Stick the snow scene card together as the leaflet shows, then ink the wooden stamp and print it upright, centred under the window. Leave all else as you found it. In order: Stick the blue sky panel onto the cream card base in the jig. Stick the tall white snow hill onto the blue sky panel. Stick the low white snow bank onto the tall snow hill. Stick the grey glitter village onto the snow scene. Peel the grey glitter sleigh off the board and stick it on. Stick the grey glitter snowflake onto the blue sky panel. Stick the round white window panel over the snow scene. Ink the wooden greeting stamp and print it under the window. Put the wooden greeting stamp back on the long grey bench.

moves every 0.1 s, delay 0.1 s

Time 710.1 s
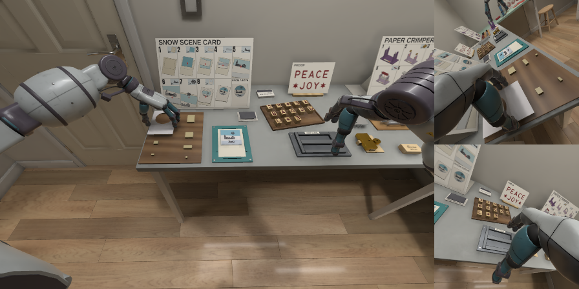C550 R592600348499600500527500596119t521486652i530630654m506630655e655583237 L442629388501600500400501498094t521500653i534385655m509385654e356578297 E517551

Lt500493500i500507500m500507500
Lt500490500i500510500m500510500
Lt500495500i500505500m500505500
Lt500495500i500505500m501500500
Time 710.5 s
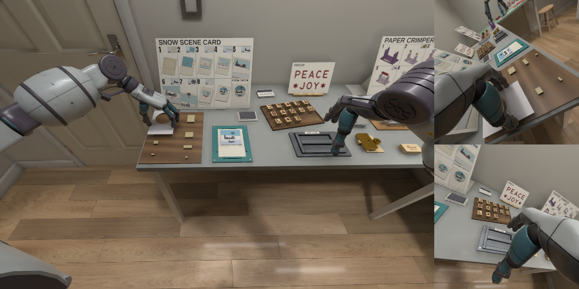C550 R592600348499600500527500596119t521486652i530630654m506630655e655583237 L442628388501600500400501498080t521493653i534394655m509391655e356578297 E517551

Lt500495500m500499500
Li500501500
Lt500498500i500502500m500502500
Lt500496500i500503500m500503500
hold
hold
Lm500503500
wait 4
L500499500
L500497500
L504492499
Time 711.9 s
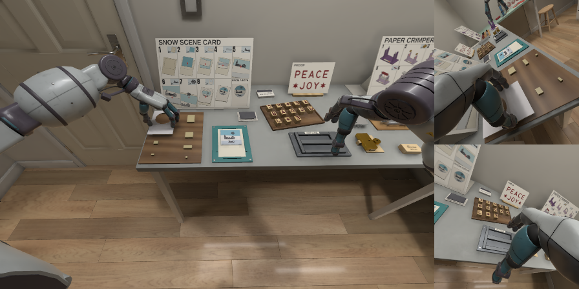C550 R592600348499600500527500596119t521486652i530630654m506630655e655583237 L442628388501600500400501498079t521491653i534394655m509390655e356578297 E517551

L510487497
L523487493
L535491488
L546496484
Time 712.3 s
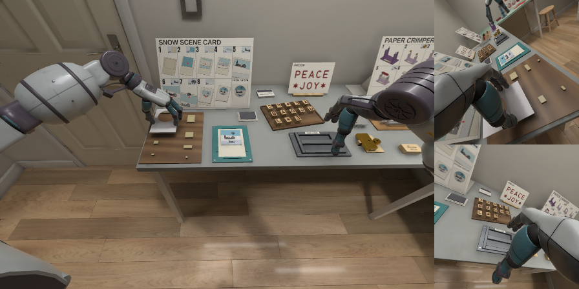C550 R592600348499600500527500596119t521486652i530630654m506630655e655583237 L450624386501600500400501498079t521491653i534394655m509390655e358579299 E517551

L551498483
L554500482e518513513
L554500481e519512514
L553500481
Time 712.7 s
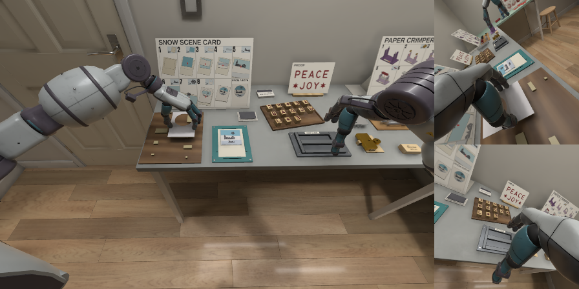C550 R592600348499600500527500596119t521486652i530630654m506630655e655583237 L471623379501600500400501497079t521491653i534394655m509390655e365584305 E517551

L554500481500499499500
L554500481
L554500481
L554500481
